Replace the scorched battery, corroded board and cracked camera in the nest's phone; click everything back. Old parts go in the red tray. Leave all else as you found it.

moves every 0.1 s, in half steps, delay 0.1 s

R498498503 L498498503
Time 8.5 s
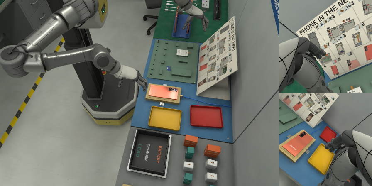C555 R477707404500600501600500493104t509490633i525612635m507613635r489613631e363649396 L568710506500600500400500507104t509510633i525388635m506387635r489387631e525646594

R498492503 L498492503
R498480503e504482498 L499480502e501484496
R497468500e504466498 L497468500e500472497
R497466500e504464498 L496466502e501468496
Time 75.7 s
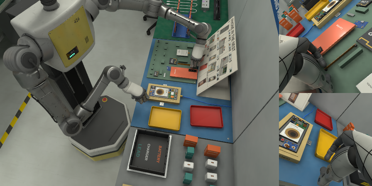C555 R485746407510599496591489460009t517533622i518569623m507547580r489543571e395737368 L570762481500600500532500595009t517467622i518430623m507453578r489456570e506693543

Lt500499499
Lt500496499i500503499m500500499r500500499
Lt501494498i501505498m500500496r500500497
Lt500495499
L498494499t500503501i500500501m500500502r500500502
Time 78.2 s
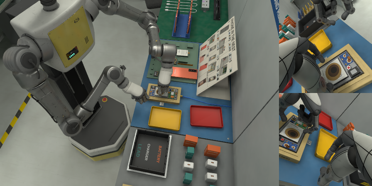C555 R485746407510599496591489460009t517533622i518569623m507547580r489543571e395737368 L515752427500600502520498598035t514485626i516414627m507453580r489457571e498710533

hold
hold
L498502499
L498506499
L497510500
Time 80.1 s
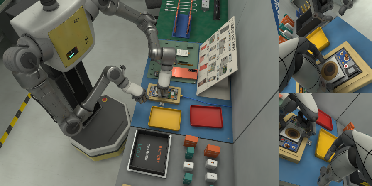C555 R485746407510599496591489460009t517533622i518569623m507547580r489543571e395737368 L515757427500600502520498598034t514485625i517415626m507453580r489457571e495713532

Lt501495497
Lt500499500i499500500
Lt500497502i501504500m500500499r500500499
Lt500496502i501505500m500500497r500500497
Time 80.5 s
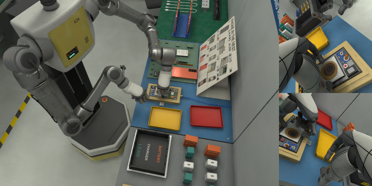C555 R485746407510599496591489460009t517533622i518569623m507547580r489543571e395737368 L515758427500600502520498598031t514482623i516417624m507453580r489457571e495713532

Lt500496500i501505499
Lt500496499m500500497r500500497
Lt500496499m500500497r500499498
Li500505499r500499498
L497498500t500494499m500500498r500499498
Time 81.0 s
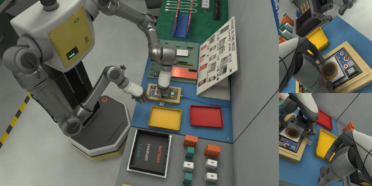C555 R485746407510599496591489460009t517533622i518569623m507547580r489543571e395737368 L515757427500600502520498598030t514482624i517418624m507453575r489456567e495713532

L497496500t500493499i500506498m500500498r500499498
L498494499t500493499i501507498m500500498r500499498
L498490499t500492499i501508498m500500497r500500498
L498488499t500491498i501509497r500500498
L497484500t501489497i502511497m500499498r500500498
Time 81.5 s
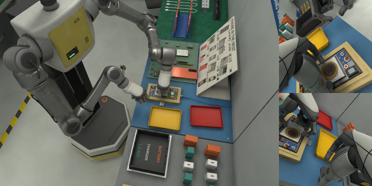C555 R485746407510599496591489460009t517533622i518569623m507547580r489543571e395737368 L515757427500600502520498598030t514482624i516418624m507453573r489455565e496713532

L497482500t501488497m500499498r500499498
L497488500t501487497i502512497m500499498r500499498
Lt501487497m500500498
Lt501487497m500500498r500499498
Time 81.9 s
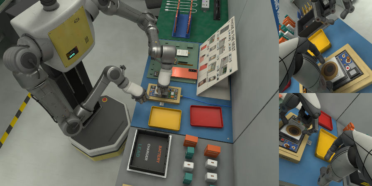C555 R485746407510599496591489460009t517533622i518569623m507547580r489543571e395737368 L515754427500600502520498598030t514482624i517418624m507452570r489454562e497712533

Lt501487497
L498496499t501487497
L505488493500498500500t501487497i501513496
L516482487500494500500t501487497
L541486470498486499500t501487497
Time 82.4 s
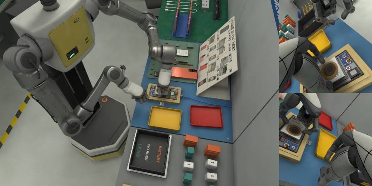C555 R485746407510599496591489460009t517533622i518569623m507547580r489543571e395737368 L516753427500600502520498598030t514482624i517418624m507452568r489453560e497711532

L564494454498478499500t501487497
L578496445501474498500t501487497
L585496442501474498500t501487497
L586496443500472497500t501487497
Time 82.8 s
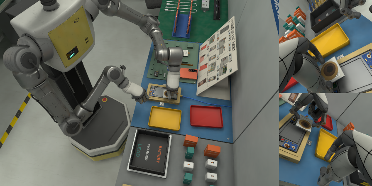C555 R485746407510599496591489460009t517533622i518569623m507547580r489543571e395737368 L529752418499600502506498600030t514482624i516418624m507452568r489453560e502712522

L585496442500472497500t501487497
L585496442500472497500t501487497
L585496442500472497500t501487497
L586496441498472496500t501487497
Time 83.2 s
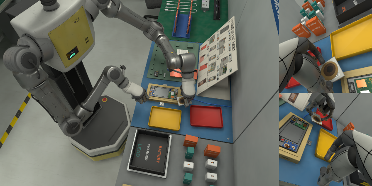C555 R485746407510599496591489460009t517533622i518569623m507547580r489543571e395737368 L548752406499600503485497599030t514482624i516418624m507452568r489453560e507711507

L586496441498472496500t501487497
L585496442500470497500t501487497
L581498444500472497500t501487497
L568508452499478494500t501487497
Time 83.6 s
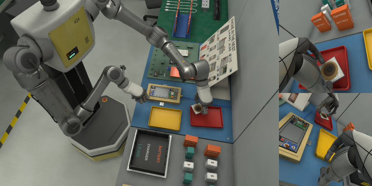C555 R485746407510599496591489460009t517533622i518569623m507547580r489543571e395737368 L567752393498600502465497594030t514482624i516418624m507452568r489453560e511706488

L549522466499482494500t501487497
L525536481t501487497
L506542495500496497500t501487497
L499534502t501487497
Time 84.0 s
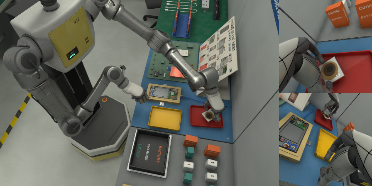C555 R485746407510599496591489460009t517533622i518569623m507547580r489543571e395737368 L578757385498600502453498588030t514482624i516418624m507452568r489453560e512702474

L499522502t501487497
L497510500t501487497
Lt501487497
Lt501487497
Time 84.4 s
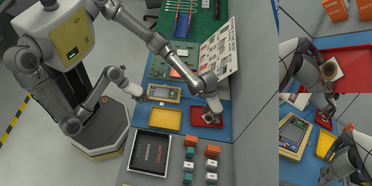C555 R485746407510599496591489460009t517533622i518569623m507547580r489543571e395737368 L579763385499600502453498588030t514482624i516418624m507452568r489453560e510703472

Lt500490498i501510497
Lt500497499i500503499
Lt500500501i500499500
Lt500501501
Lt500501502i500498501
Lt500502501
Lt500502503i500497503
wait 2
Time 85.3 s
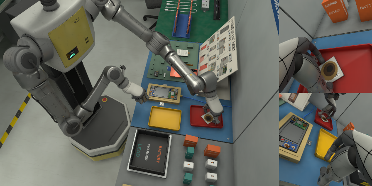C555 R485746407510599496591489460009t517533622i518569623m507547580r489543571e395737368 L579763385499600502453498588034t514484626i516416625m507452568r489453560e510703472

Lt500502500
L497500500
hold
Lt500504500
